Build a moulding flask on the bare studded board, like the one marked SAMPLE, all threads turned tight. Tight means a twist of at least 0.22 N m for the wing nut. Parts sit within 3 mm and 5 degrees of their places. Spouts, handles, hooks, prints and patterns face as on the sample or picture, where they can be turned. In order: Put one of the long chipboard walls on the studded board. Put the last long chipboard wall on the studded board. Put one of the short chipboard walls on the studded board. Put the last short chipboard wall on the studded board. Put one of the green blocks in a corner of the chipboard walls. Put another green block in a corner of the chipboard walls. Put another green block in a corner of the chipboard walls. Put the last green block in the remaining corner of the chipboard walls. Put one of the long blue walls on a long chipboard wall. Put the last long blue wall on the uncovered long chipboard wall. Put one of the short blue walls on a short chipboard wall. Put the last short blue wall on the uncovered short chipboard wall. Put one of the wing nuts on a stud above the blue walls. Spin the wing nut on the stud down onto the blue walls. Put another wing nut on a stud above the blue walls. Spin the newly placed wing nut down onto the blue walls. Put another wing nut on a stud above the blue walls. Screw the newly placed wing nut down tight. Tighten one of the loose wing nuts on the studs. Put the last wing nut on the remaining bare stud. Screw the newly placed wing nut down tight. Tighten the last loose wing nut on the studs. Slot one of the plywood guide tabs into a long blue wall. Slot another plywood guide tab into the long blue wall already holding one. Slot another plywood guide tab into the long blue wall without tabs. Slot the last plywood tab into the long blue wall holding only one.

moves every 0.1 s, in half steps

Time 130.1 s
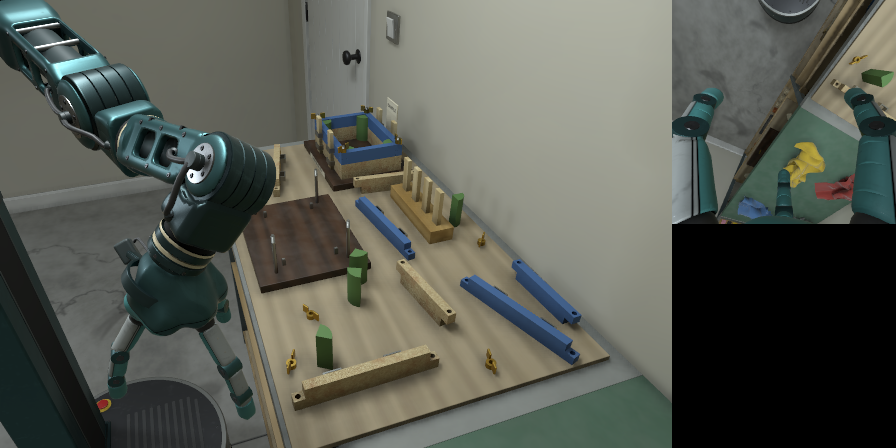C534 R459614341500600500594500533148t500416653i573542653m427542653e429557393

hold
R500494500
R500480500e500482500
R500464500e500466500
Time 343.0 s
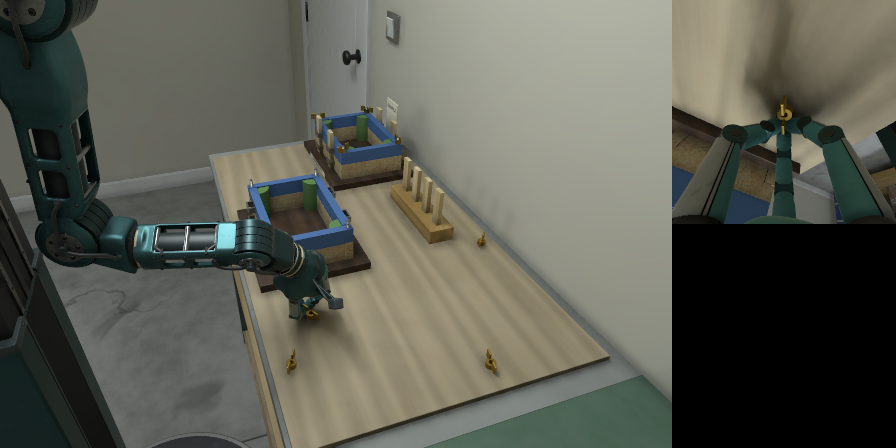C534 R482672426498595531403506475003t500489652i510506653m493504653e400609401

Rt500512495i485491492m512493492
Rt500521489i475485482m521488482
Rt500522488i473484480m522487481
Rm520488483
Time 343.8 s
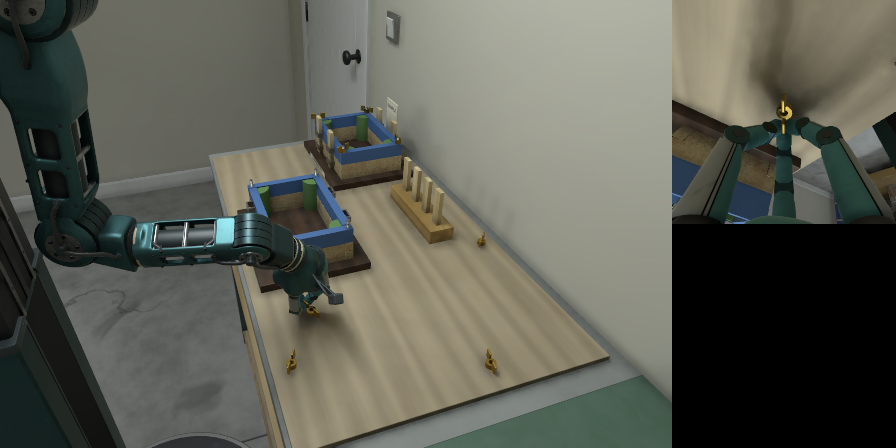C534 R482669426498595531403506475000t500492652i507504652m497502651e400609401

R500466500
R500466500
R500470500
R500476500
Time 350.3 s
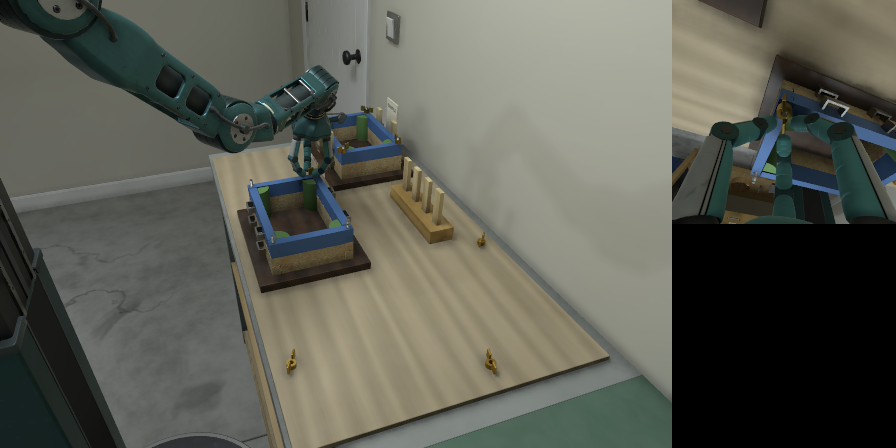C534 R482646517489599497515498401019t500481652i516509652m486508652e451586449

hold
R501500501501500499500t500498500i502501500m497502500
R502500504501500496500
R503500506501500496500t500496500i504502500m495503500
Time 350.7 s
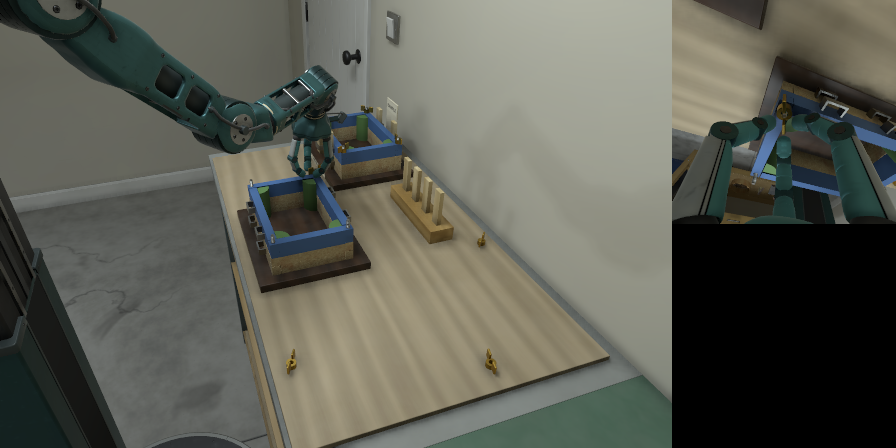C534 R482646518490599497515499401023t500480653i518510652m483510652e451587449

R504498504501500496500t500498500i502501500m497502500
R507498501501500496500t500495500i504503500m495503500
R507500501501500496500t500498500i502501500m498501500
R508500500503500494500t500494500i505503500m495503500
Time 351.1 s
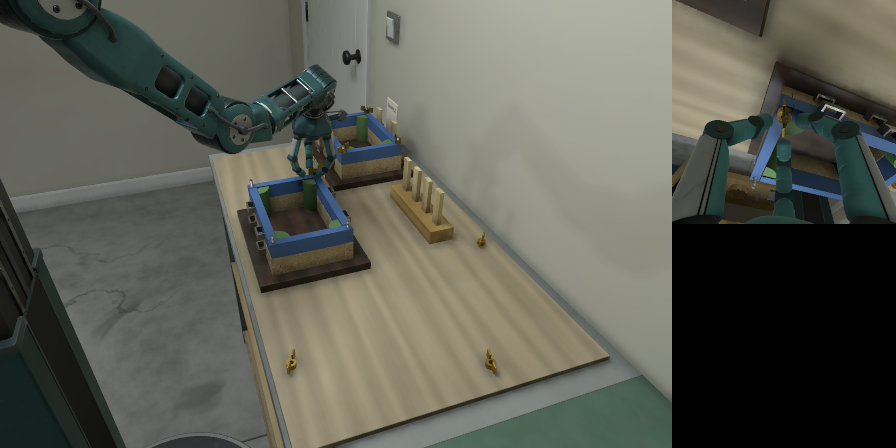C534 R483646518493600498515499401032t500475653i521512652m479512652e450587449

R508500500503500494500t500498500i502501500m498501500
R508500500501500496500t500494500i505503500m495503500
R510498498501500496500t500498500i502501500m498501500
R511500497500500494500t500494500i506503500m494503500
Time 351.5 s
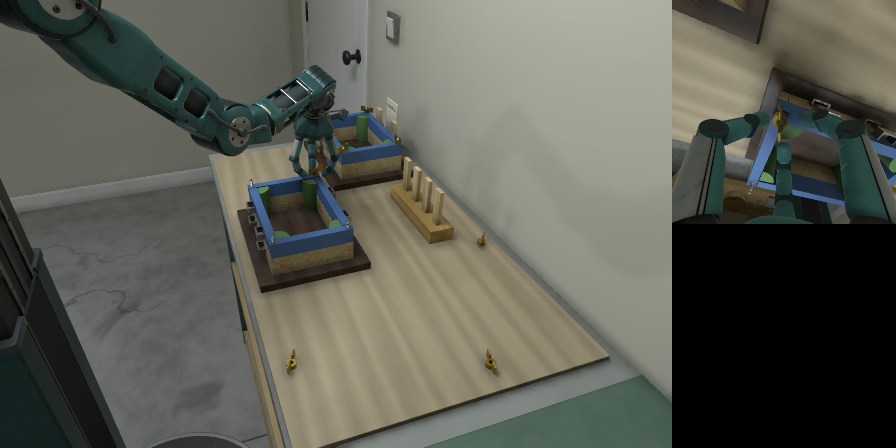C534 R485646518497600499515500401041t500471653i525514653m475514652e450587448

R511500497500500494500
R517500496
R524500495501500499500
R526498486
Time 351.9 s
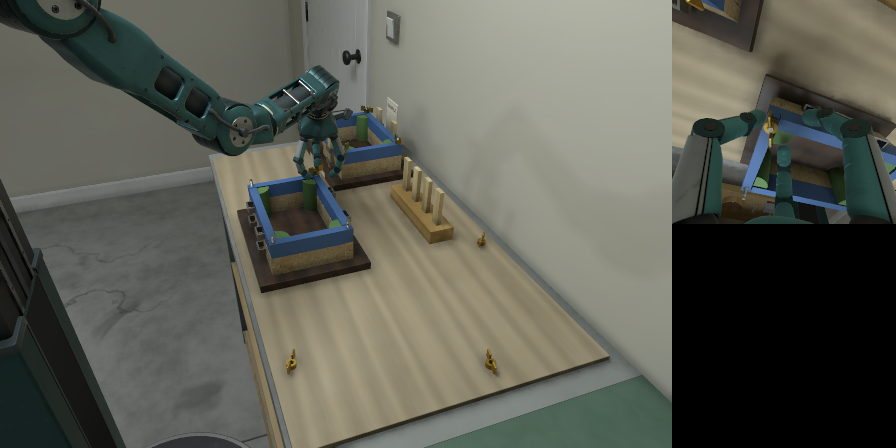C534 R489646517500600500515500401051t500466653i530517653m470517652e451587448

R525500476
R517500467
R504500460
R489500462t500503499
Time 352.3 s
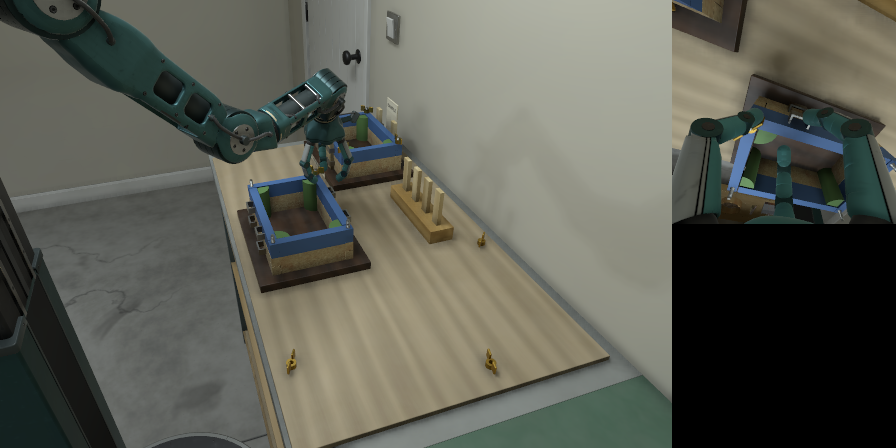C534 R492646511500600500515500401054t500463653i530517653m470517652e452590443

R475500471
R464502486t500504499
R459502500t500504499
R462502517
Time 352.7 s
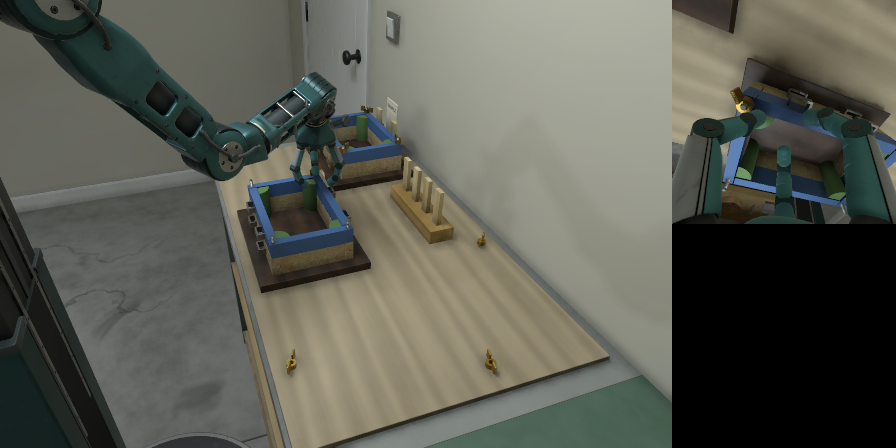C534 R486646507500600500515500401050t500468652i530517653m470517652e447595439

R471500528
R485500537t500498501
R502500542t500496501
R518500536t500495501
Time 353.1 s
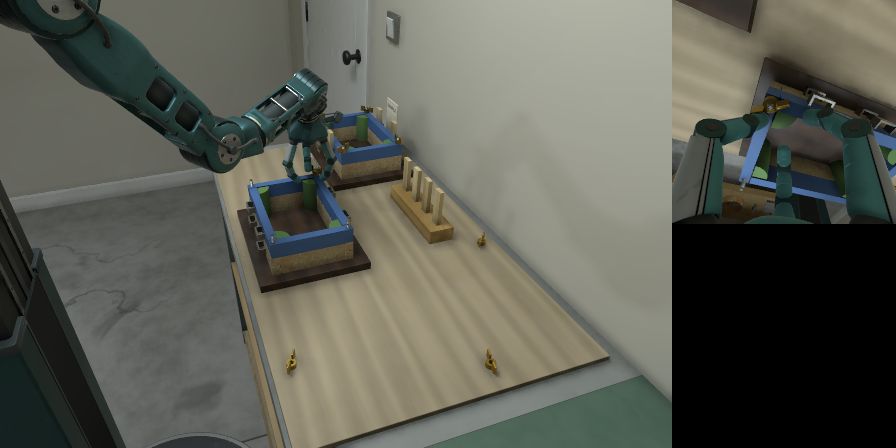C534 R483646513500600500515500401049t500471651i530517653m470517652e446592444

R531500526t500494501
R537500510t500495501
R539500496t500496501
R533500479t500498501
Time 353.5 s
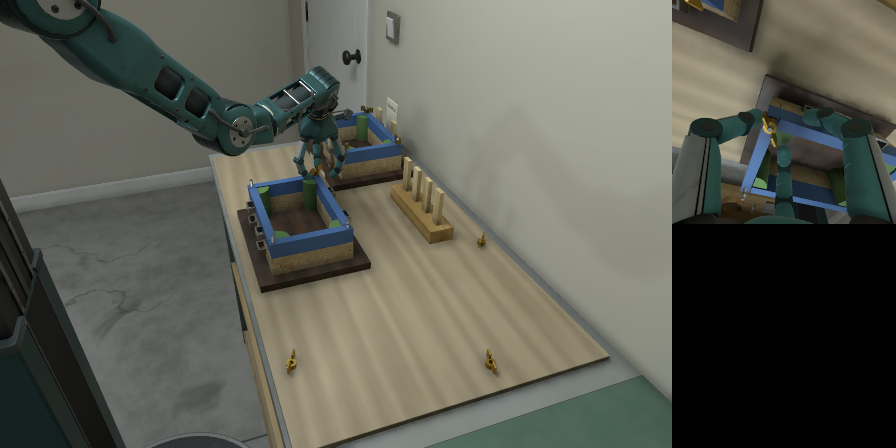C534 R490646517500600500515500401053t500463653i530517653m470517652e452587448

R524500468
R507502463t500502500
R491502462t500503500
R477502468t500505499
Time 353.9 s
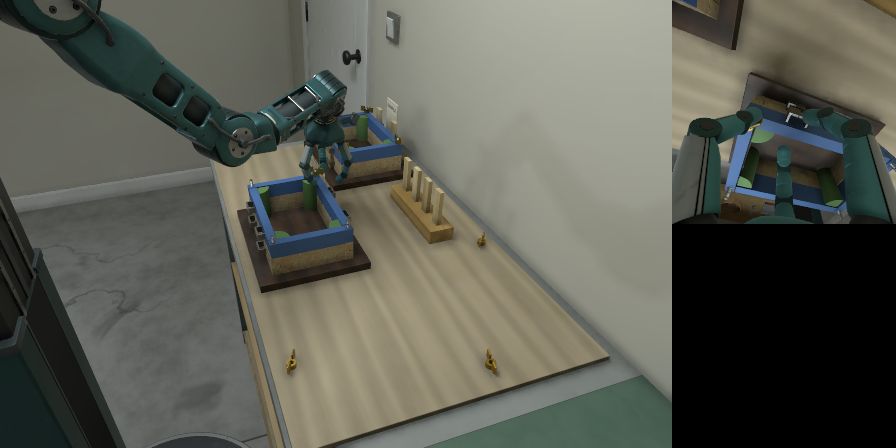C534 R492646510500600500515500401055t500461654i530517653m470517652e451591443

R467502477t500506499
R460500493t500506499
R459500509t500504499
R467500527
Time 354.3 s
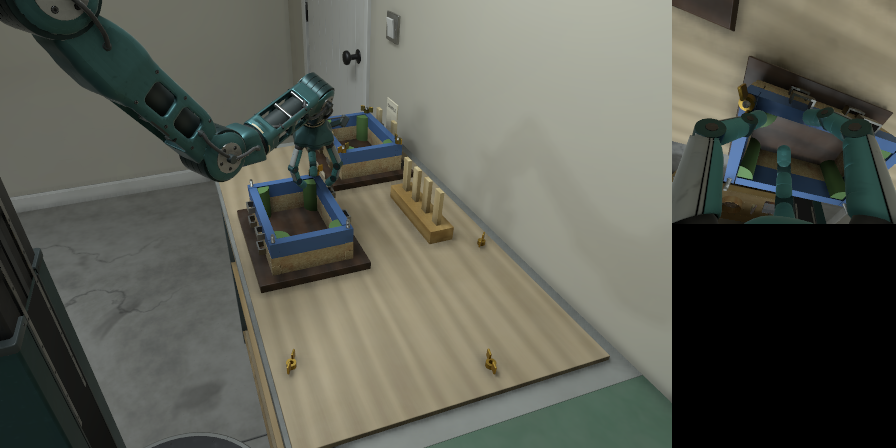C534 R485646508500600500515500401050t500469652i530517653m470517652e446595439

R479502538
R495502541t500497500
R510500539t500495501
R525500529t500494501
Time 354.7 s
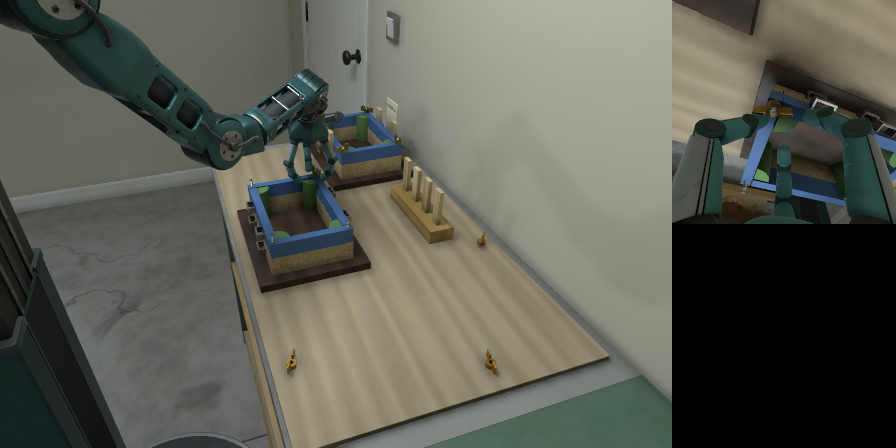C534 R483646515500600500515500401049t500469651i530517653m470517652e447591445

R536500517t500495501
R541500500t500496501
R536500484
R526500472
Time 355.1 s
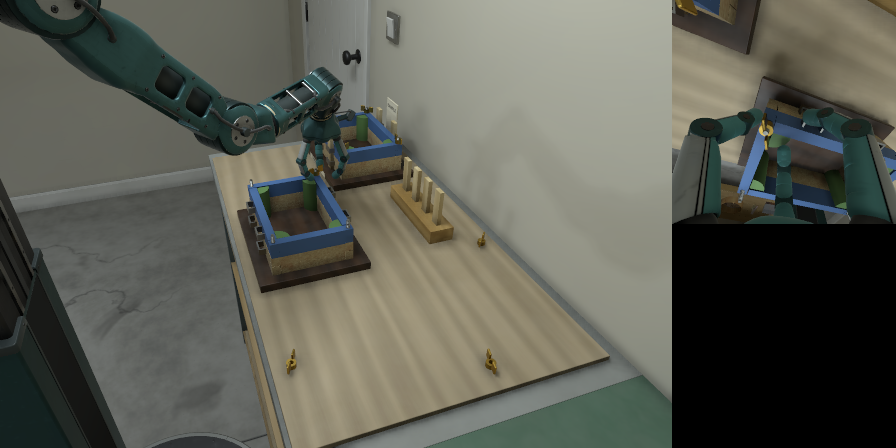C534 R491646516500600500515500401054t500463653i530517653m470517652e452587447

R513500463
R497500462t500502500
R483502465t500504499
R471502476t500505499
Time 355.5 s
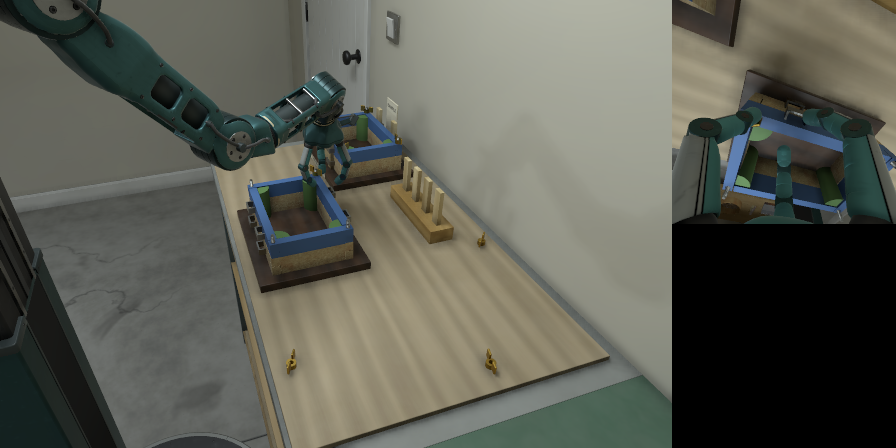C534 R491646509500600500515500401055t500461653i530517653m470517652e450592441

R463502487t500506499
R458500505t500505499
R463500520
R474502534
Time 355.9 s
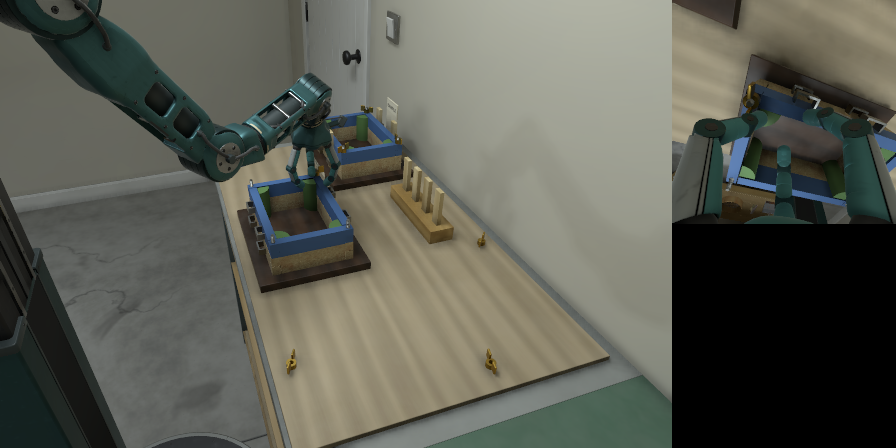C534 R484646509500600500515500401049t500469651i530517653m470517652e446595440

R487502540
R506500541t500496501
R521500536t500495502
R532500521t500495502
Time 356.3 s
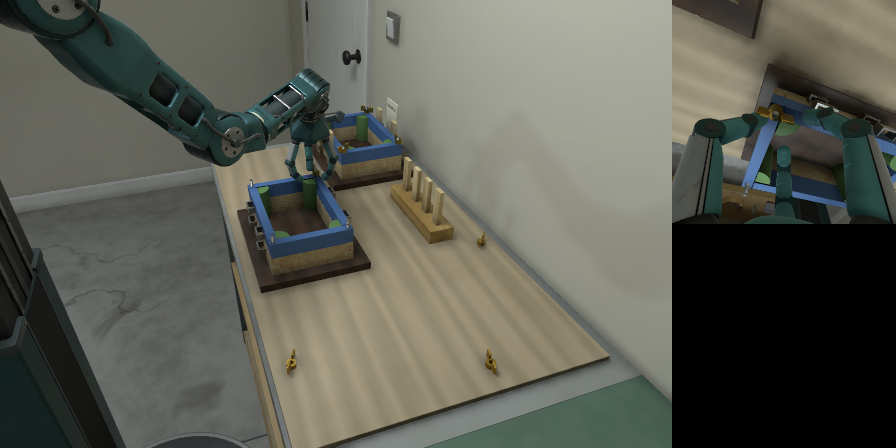C534 R484647516500600499515500401050t500468652i530517653m470517652e448590446

R538500506t500495501
R538500489
R532500475
R518500465t500501500
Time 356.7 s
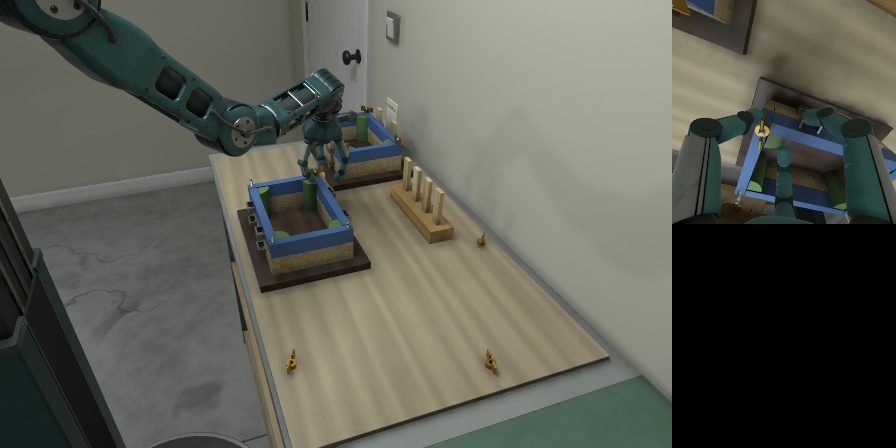C534 R492647515500600500515500401054t500462653i530517653m470517652e452587447

R503500462
R487502464t500504499
R475502471t500505499
R465502484t500506499
